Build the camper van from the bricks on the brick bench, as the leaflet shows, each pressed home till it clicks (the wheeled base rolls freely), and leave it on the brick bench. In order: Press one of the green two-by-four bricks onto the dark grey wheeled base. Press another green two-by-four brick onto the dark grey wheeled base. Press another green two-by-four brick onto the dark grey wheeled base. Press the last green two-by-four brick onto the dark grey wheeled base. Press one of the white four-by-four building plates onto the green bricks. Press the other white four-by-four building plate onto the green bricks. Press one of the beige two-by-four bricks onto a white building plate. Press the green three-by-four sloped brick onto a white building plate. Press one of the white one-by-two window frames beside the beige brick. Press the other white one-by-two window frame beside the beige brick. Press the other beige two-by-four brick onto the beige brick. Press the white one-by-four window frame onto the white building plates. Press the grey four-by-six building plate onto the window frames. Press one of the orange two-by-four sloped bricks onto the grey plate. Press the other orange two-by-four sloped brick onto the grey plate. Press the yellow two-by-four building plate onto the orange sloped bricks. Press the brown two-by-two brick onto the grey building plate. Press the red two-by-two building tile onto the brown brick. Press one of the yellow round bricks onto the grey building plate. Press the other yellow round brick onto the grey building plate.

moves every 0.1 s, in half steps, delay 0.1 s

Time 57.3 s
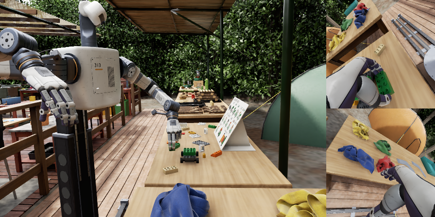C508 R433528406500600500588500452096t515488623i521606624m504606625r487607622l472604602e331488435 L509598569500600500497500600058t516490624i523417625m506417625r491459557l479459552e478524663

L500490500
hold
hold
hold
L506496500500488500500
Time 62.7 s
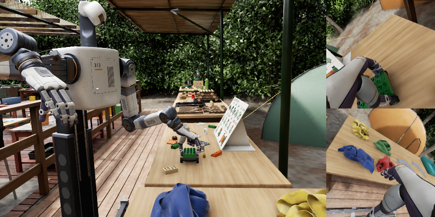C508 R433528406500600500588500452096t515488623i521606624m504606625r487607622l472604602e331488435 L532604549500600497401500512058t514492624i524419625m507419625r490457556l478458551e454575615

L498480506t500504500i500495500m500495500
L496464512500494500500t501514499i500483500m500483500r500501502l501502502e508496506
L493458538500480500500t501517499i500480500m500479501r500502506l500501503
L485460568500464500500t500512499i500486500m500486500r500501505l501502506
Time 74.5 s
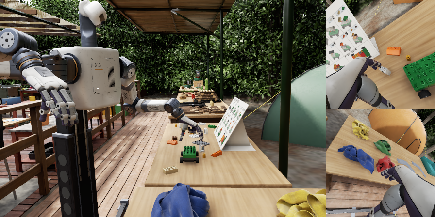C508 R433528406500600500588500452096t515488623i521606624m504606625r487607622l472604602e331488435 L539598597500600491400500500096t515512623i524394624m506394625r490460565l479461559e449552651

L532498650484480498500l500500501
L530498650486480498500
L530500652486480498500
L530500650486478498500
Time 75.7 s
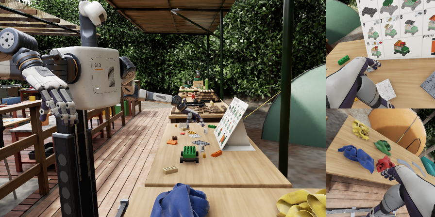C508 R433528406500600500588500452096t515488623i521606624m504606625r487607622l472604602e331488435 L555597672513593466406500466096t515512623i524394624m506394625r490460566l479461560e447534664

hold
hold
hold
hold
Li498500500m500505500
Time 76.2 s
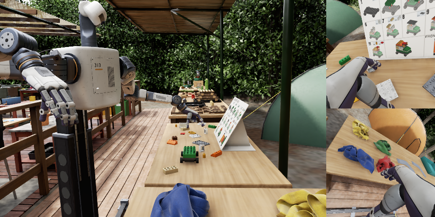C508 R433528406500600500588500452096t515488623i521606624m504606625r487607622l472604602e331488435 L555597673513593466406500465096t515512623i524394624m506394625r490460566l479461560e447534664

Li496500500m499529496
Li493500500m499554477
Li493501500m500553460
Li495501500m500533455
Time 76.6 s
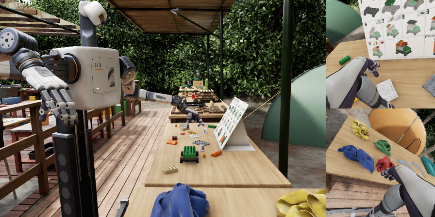C508 R433528406500600500588500452096t515488623i521606624m504606625r487607622l472604602e331488435 L555597673513593466406500465082t515512623i519394624m506436613r490460566l479461560e447534664

hold
hold
Lm501500496
hold
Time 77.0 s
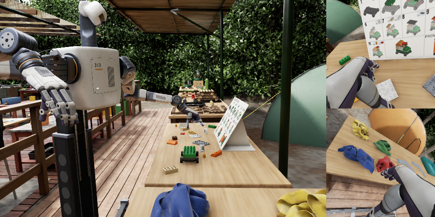C508 R433528406500600500588500452096t515488623i521606624m504606625r487607622l472604602e331488435 L555597673513593466406500465072t515512623i515395624m506456575r490460566l479461560e447534664

Lm500500499
Lt500498501i500501500
L500506502500498500500t500488502i500511502
L500518502t500485501
L498534502t500491501i500508501
L496548502498498502500t500487501i500514501m500500498r500500499l500500499
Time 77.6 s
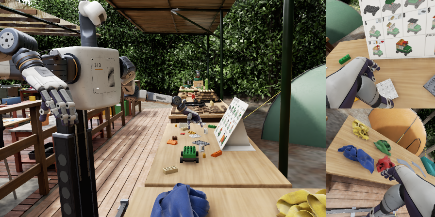C508 R433528406500600500588500452096t515488623i521606624m504606625r487607622l472604602e331488435 L555599673513593467406500465054t515500624i515405626m506456574r490460566l479461560e448534664

L498556502t500497500i500504500m501500500r500501500l501500500
L498560502t500498499i500502499
L500550500t500489500i500509500m500501500r500500499l500500499
L500536500t501472497i502527497m500500497r500500497l500500497
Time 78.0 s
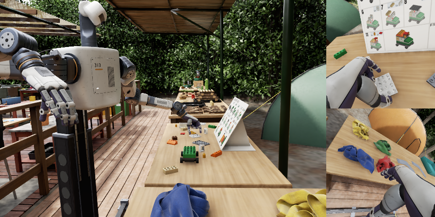C508 R433528406500600500588500452096t515488623i521606624m504606625r487607622l472604602e331488435 L554609673513593466407499464046t515495624i515411626m507456574r490460566l479461560e450539661

L500520500t499502499i500498498m499500500r500499500l500500501
Lt500511499l500500501
Lt499513498i499486498m500500502r500500502
Li499492499
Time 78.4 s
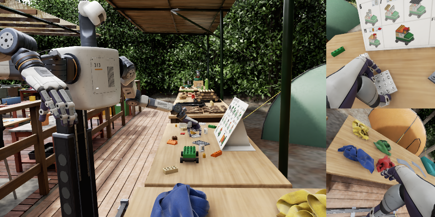C508 R432528406500600500588500452096t515488623i521606624m504606625r487607622l472604602e331488435 L554613673513593466407499464043t515493624i515413624m506457573r490459565l479461559e451542659

Lt498502500i500498500
L498500500t500499500i500502500
Li500503500
L500504500t501495495i500507493
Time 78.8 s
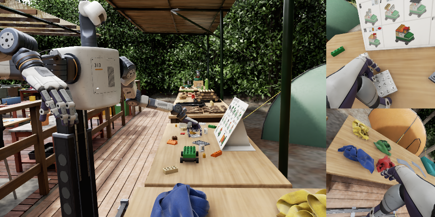C508 R433528406500600500588500452096t515488623i521606624m504606625r487607622l472604602e331488435 L554613673513593466407499464048t514497623i515410624m506457574r490460566l478461559e451542659

L502508500t500495493i500506492
L500512500i500504492
L500512500t500495491i500504492
L500510500t501494491i501504492
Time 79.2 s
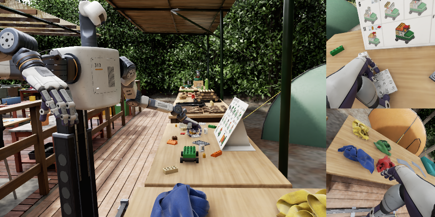C508 R433528406500600500588500452096t515488623i521606624m504606625r487607622l472604602e331488435 L554615673513593466407499464040t515491616i515417615m506457574r490460566l478461559e452543658

Lt500495494i500503497
L500502502t499497502i500503503r500500499
L500496500t499496504i500506504m500500497r500500497l501500498
L498490500t499494501i501508499
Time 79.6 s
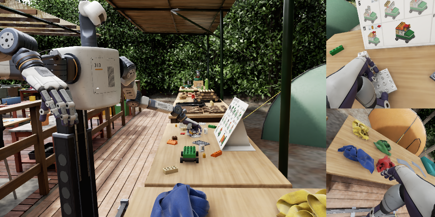C508 R433528406500600500588500452096t515488623i521606624m504606625r487607622l472604602e331488435 L555615673513593466407500464035t516488612i515419612m506457574r490460565l478461559e452543658

L498484500t500492497i501509496m500500497r500500497l501500497
L502472500m500500497r500500497
L502458500t500490497i501509497m500500497r500500497l500500498
L500452500t500489498m500500497r500500497l500500498
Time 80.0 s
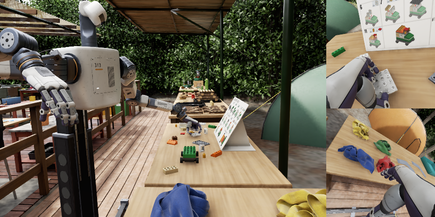C508 R433528406500600500588500452096t515488623i521606624m504606625r487607622l472604602e331488435 L555611673513593466407499464035t516488612i515419611m506456570r490460562l479461556e451542659

L500448500t500489498i502511497m500500497r500500497l500499498e486468520
L500458500
L500468500t500488498m500500497r500499498l500499498
L500482500
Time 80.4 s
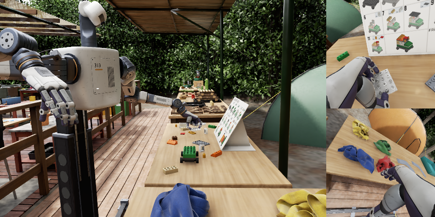C508 R433528406500600500588500452096t515488623i521606624m504606625r487607622l472604602e331489435 L554603673513593466407499464035t515488612i516419611m506456566r490460559l479460554e449536663

hold
Lm500499498r499499499l500499498
hold
hold
L496498480500502500500r500499499
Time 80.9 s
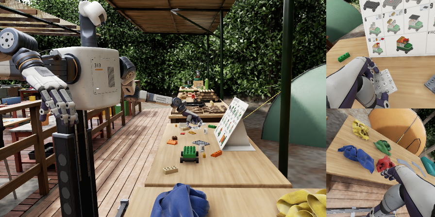C508 R433528406500600500588500452096t515488623i521606624m504606625r487607622l472604602e331489435 L554601673513593466407499464036t515488612i516419611m506455563r490459557l478459551e448535663

L489496454500506500500
L483494418500512500500
L478494392500514500500
L476492372500518500500
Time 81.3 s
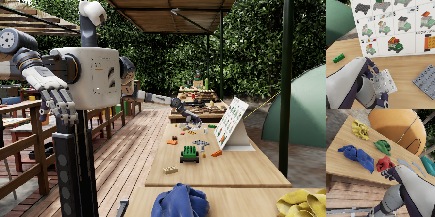C508 R433528406500600500588500452096t515488623i521606624m504606625r487607622l472604602e331489435 L552600663511593466405499468036t515488612i516419611m506455563r490458556l478459551e445535663

L472492364500520500500
L472492358500520500500
L472492356500520500500
L474490358500520500500
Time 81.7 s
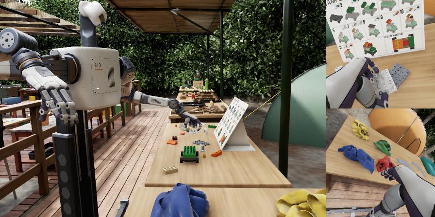C508 R433528406500600500588500452096t515488623i521606624m504606625r487607622l472604602e331489435 L547599637507593465402500480036t515488612i516419611m506455563r490458556l478459551e440537662

L472492358498522500500
L472490358498520500500
L472492358498520500500
L472490358500520500500
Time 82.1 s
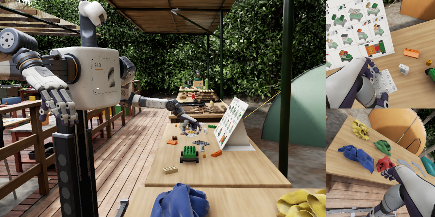C508 R433528406500600500588500452096t515488623i521606624m504606625r487607622l472604602e331489435 L542597609502593464400500493036t515488612i516419611m506455563r490458556l478459551e440543658

L472492360500520500500
L474492366500520500500
L478494380500518500500
L483496406500514500500e532530472
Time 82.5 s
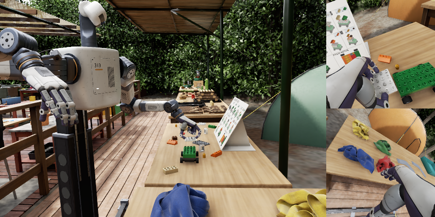C508 R433528406500600500588500452096t515488623i521606624m504606625r487607622l472604602e331489435 L537595583498594465400500507036t515488612i516419611m506455563r490458556l478459551e444552651

L487498434498510500500
L492498468
L498498488
Lt502488498r500499499
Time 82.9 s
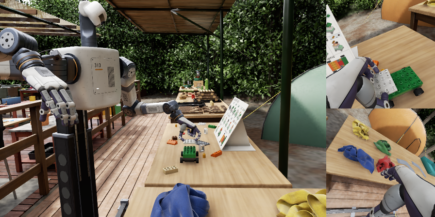C508 R433528406500600500588500452096t515488623i521606624m504606625r487607622l472604602e331488435 L534595572496593465401500512036t515488612i516419611m506455563r490458556l478459551e449557646

hold
hold
L498504482
L495508462500500502500
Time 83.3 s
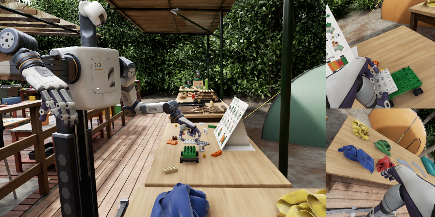C508 R433528406500600500588500452096t515488623i521606624m504606625r487607622l472604602e331488435 L534595571496593464401500512036t517488612i516419611m506455563r490457556l478459551e449557646

L493510446
L491512444500502504500
L491510446
L493510450
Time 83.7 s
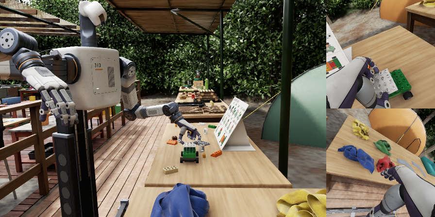C508 R433528406500600500588500452096t515488623i521606624m504606625r487607622l472604602e331488435 L533597562494593464401499513036t517488612i516419611m506455563r490457556l478459551e451562640

L495510456500500502500
L495512462
L496514476
L498516490t499488498
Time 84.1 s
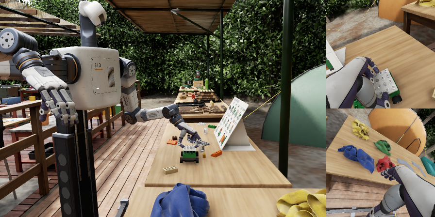C508 R433528406500600500588500452096t515488623i521606624m504606625r487607622l472604602e331488435 L532599553493593464401497513036t517488612i516419611m506455563r490457556l478459551e453567633

L498516500
L500514502
hold
hold
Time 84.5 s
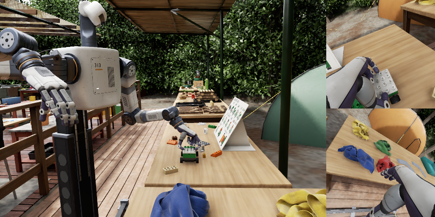C508 R433528406500600500588500452096t515488623i521606624m504606625r487607622l472604602e331488435 L532602553493593464401498513036t516489612i516419611m506455563r490457556l478459551e452567632

hold
hold
hold
L500504500t501484497i501514496r500500501
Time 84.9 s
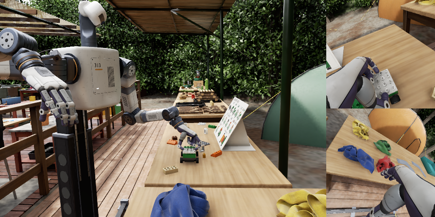C508 R433528406500600500588500452096t515488623i521606624m504606625r487607622l472604602e331488435 L532602553493593464401498513036t516489612i516419611m506455563r490457556l478459551e452567632

L500506500t502475494i503522492m500500501l500500501
L500512500t503468491i505528488
L500518500500500502500
L500522502t502468490i504528488m500500499r500500499
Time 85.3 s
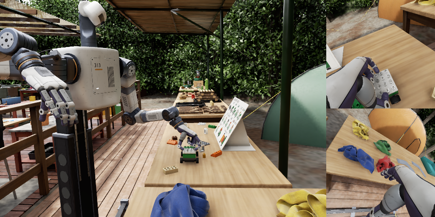C508 R432528406500600500588500452096t515488623i521606624m504606625r487607622l472604602e331488435 L532602553493593464401498513036t517489612i517420611m506455564r490457557l478459552e452567632

L500528502l500500499
L500532502
L500538502
L500544504
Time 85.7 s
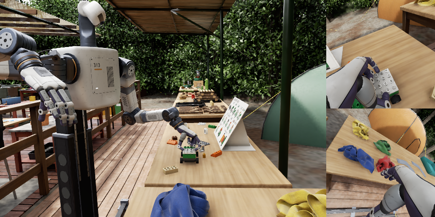C508 R432528406500600500588500452096t515488623i521606624m504606625r487607622l472604602e331488435 L532602552493593463401498514036t518489611i518420610m506455563r490457556l478459551e452567632

L500550504
L498552504
L498556506
L500556506i502527491
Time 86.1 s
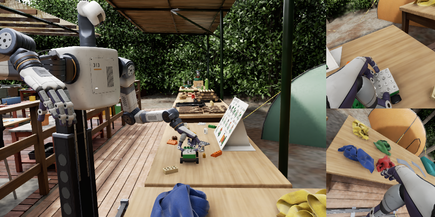C508 R431528406500600500588500452096t515488623i521606624m504606625r487607622l472604602e331488435 L532603552494593463401499515037t519490611i518420609m506455563r490457556l478459551e452567632

hold
hold
hold
L498526506t498469493i501525493
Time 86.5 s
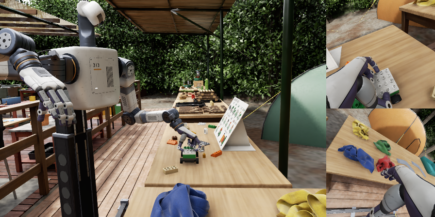C508 R431528406501600500588500452096t515488623i521606624m504606625r487607622l472604602e331488435 L532604552493592463401499515037t520490610i518420608m506455563r490457556l478459551e452567632

L498506506t497474496i500521496m500499500
L498502504t498477496i500518497
Lt499480497i501516498
Lt500481497i502514498
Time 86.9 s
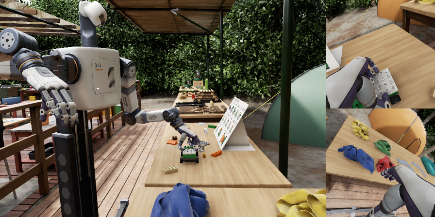C508 R433528406500600500588500452096t515488623i521606624m504606625r487607622l472604602e331489435 L532603553492593464401497514037t517490611i516420609m506455563r490457556l478459551e452568632

Lt500483497i501513497
Lt500485497i501513497
L502502500500500500500
hold
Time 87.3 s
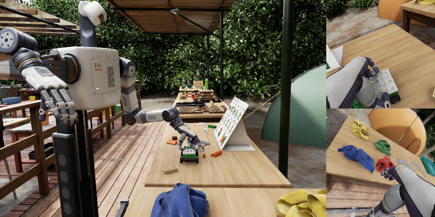C508 R433528406500600500588500452096t515488623i521606624m504606625r487607622l472604602e331488435 L532603553493593464401498513037t517489611i516420610m506455563r490457556l478459551e452568631

hold
hold
L500500500
hold
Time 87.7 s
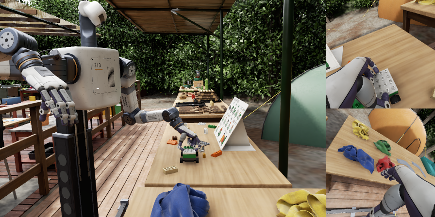C508 R433528406500600500588500452096t515488623i521606624m504606625r487607622l472604602e331488435 L532603553493593464401498514037t517489611i516420610m506455563r490457556l478459551e452568631

hold
hold
Lt500488498i501510498
Lt500495500i500504500
Lt500501501i500499501
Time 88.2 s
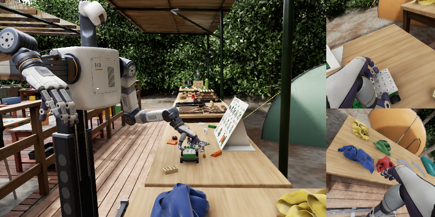C508 R433528406500600500588500452096t515488623i521606624m504606625r487607622l472604602e331488435 L532603553493593464401498513037t516489611i516420610m506455563r490457556l478459551e452568631

Lt500502504i500497505
Lt500506508i500495508
Lt499509512i500492514m500501505r500502503l500501501
Lt499504509m500501506r500502506l501502505
